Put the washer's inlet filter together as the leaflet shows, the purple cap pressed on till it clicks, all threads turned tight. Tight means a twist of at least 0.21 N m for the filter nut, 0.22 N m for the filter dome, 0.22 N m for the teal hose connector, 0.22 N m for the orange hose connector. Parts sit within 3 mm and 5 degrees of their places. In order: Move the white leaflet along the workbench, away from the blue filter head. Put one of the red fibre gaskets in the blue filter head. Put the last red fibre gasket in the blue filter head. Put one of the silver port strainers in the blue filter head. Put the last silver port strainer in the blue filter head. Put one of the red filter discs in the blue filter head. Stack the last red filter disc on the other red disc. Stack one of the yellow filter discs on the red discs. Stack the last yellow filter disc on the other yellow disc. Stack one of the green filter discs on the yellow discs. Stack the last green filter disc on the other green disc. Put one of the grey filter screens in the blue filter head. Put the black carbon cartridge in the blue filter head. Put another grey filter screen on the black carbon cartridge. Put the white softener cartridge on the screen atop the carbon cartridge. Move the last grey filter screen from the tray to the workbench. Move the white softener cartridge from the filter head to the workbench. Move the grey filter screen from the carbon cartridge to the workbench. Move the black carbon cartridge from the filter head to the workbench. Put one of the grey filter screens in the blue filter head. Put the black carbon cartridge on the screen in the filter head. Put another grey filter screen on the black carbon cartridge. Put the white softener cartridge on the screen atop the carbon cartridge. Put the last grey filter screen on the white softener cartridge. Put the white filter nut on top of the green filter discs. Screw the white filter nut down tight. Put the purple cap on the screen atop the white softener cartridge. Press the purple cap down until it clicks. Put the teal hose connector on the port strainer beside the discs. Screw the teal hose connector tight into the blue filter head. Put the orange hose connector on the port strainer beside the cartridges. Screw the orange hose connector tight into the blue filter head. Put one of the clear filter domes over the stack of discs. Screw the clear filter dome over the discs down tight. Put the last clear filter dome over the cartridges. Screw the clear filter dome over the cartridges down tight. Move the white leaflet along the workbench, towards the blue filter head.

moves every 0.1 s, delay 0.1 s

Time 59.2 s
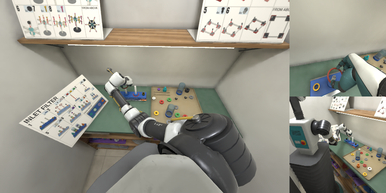C550 R455644396471593524564500577026t515517624i515571625m506544565r490543557l478541552e493617297 E462550

hold
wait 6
R501501499502500503500
R501503500504500505500
R502505499503500505500
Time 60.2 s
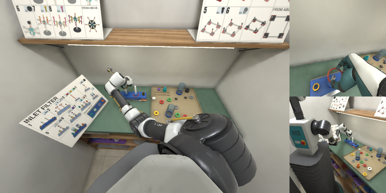C550 R455643396470592525564500577026t515517624i515571625m506544565r490543557l478541552e493618296 E462550

R501506499
R500514498502500502500
R500523498503500502500
R501530497503500503500
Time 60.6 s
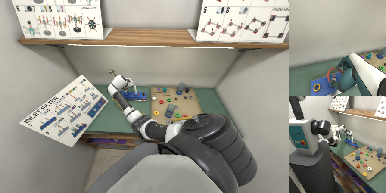C550 R455649396465589528564501577026t515517624i515571625m506544565r490543557l478541552e496621294 E462550

R502531497503500504500
R502527498503500504500
R501523498
R500516498502500501500
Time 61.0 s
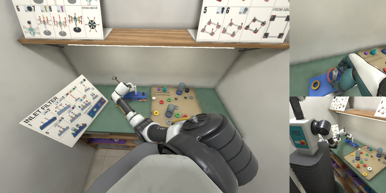C550 R456661395461587531564501577026t515517624i515571625m506544565r490543557l478541552e500624292 E462550

R500511498
R500505498
R500502499
R499500500499500500500
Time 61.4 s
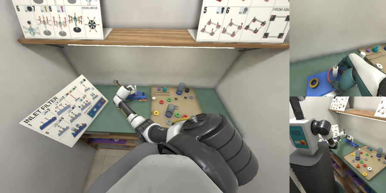C550 R456665395461586532564501577026t515517624i515571625m506544565r490543557l478541552e500624291 E462550

R498499501498500499500
R498499501497500496500
R498500500496500494500
R499501500496500495500
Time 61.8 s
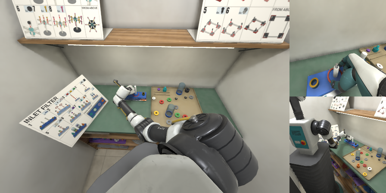C550 R455666396463588529564501577026t515517624i515571625m506544565r490543557l478541552e498622294 E462550

R500502499t501506499i501494499
Rt501508499i501493499m500500499
R500501498t500510499i501491498r500500499
Rt500511499i501490498l500500499
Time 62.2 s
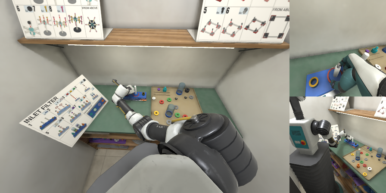C550 R455667396466590527564501577026t516517624i515571625m506544564r490543557l478541552e497621295 E462550

R500500499t500513498i501488497m500501499
hold
Rt500512499i501490498l500500501
Rt500506500i501498500m500499504r500500503l501499503
Rt499499500i500507500m500499508r500499504l501498507
Rt499496500i500510500m500500507r500498505l500499505
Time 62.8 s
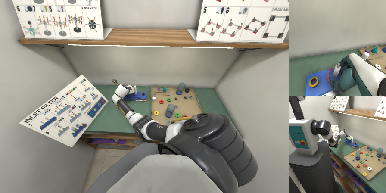C550 R455667396466590527564501577026t516517624i515571625m506545564r490542557l478541552e497621295 E462550

Rt499495500i500510500m500500506r500499503
Rt499496500m500499504r500500502l500500502
Rm500499503r500500502
Rr500500502
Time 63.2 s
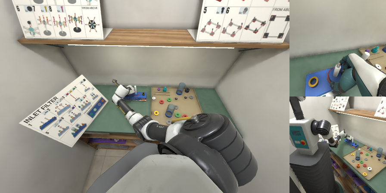C550 R455667396466590527564501577036t515512624i515581625m506544573r490541562l478540558e497621294 E462550

R500489498t500501500r500500502l501500501
R499473498r500500502
R499457499
R499447499r500499501
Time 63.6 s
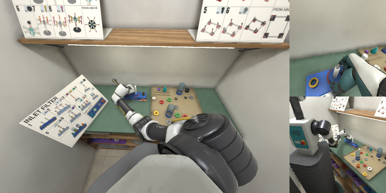C550 R455661396466590527564501577035t515512624i515581625m506543574r490541565l479539559e497621294 E462550

R507447498499503499500r500499501
R520451498497507496500
R535461498496509495500
R548471498496509495500
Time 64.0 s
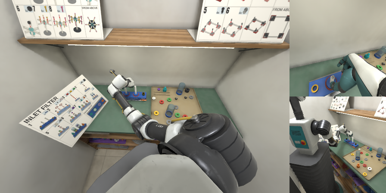C550 R459644396469591527567501574035t515512624i515581625m506543574r490540566l479540559e496620296 E462550

R556483496495509496500
R560489496496508496500
R560493496496508496500
R558495496496507496500
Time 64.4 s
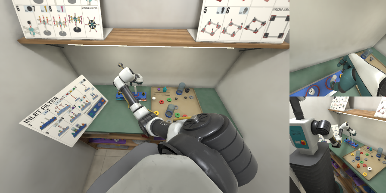C550 R482636395478594525576501565035t515512624i515581625m506543574r490540566l479540559e509623301 E462550

R558497496496507496500
R559499496496506497500
R560501497496506497500
R560501497497506497500
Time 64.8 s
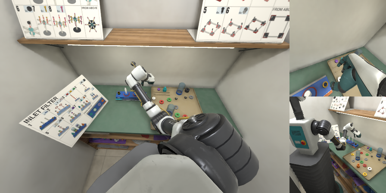C550 R502636394483596522581501559035t515512624i515581625m506543574r490540566l479540559e523624303 E462550

R558502496497507497500
R558504496496507497500
R558505496496506498500
R558506497496506498500
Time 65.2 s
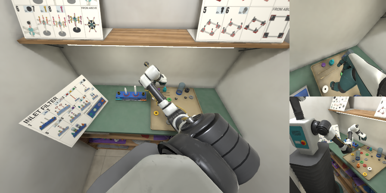C550 R529638393489598518586500550035t515512624i515581625m506543574r490540566l479540559e552619305 E462550

R559507497496506498500
R557508497496506498500
R557509496496506498500
R557511496496507497500
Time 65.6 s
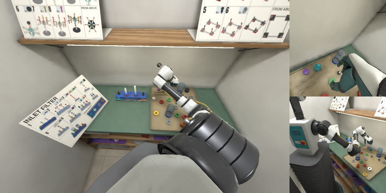C550 R552642393493599513590501543035t515512624i515581625m506543574r490540566l479540559e575605305 E462550

R557513497496507497500
R556515498496507498500
R554518498495508498500
R552522497495508498500
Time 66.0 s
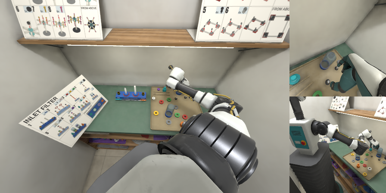C550 R574648392497600508594500534035t515512624i515581625m506543574r490540566l479540559e588590305 E462550

R545526498495509498500
R534529498495508498500
R519525498496506499500
R507514498497503499500
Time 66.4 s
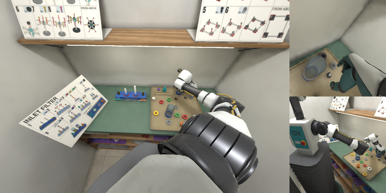C550 R590658392499600502597500525035t515512624i515581625m506543574r490540566l479540559e584595305 E462550

R500503499
hold
hold
hold
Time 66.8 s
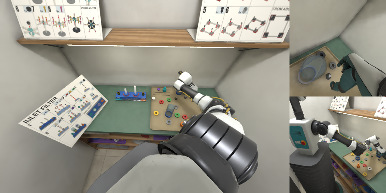C550 R592662391500600500598500522035t515512624i515581625m506543574r490540566l479540559e581600305 E462550

hold
hold
R498498500
hold
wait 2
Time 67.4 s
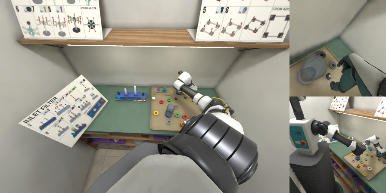C550 R592662392500600500598500522035t515512624i515581625m506543574r490540566l479540559e580600306 E462550

R499509499t500506500i500494500
R498520499t500512500i500488500
R497525498t500512500i500488500
R498521499t500501500i500499500
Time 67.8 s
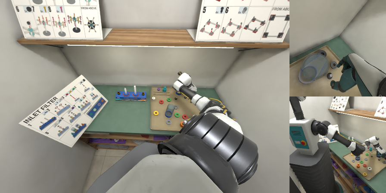C550 R592667392500600499598500522023t515520624i515573625m506543574r490540566l479540559e575605305 E462550

R499516499t500505499i500495499m500500499r500500499l500500499
R499512499t500503500i500497500m499500500r500501500l500499500
R499507499m500500501
Rt500502500m500500501
